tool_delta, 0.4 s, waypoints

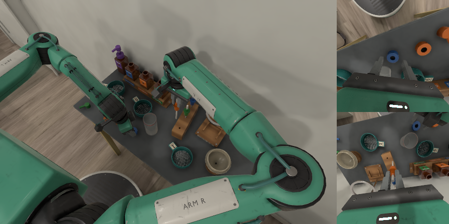R 31 609 399, 0 100 0, -80 0 60, 13. L -169 790 378, 16 99 6, -39 0 92, 54. Base. Camera 1617, 0 86 51, 100 0 0

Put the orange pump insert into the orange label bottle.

R451628464500500500497 L500501500 B500500500
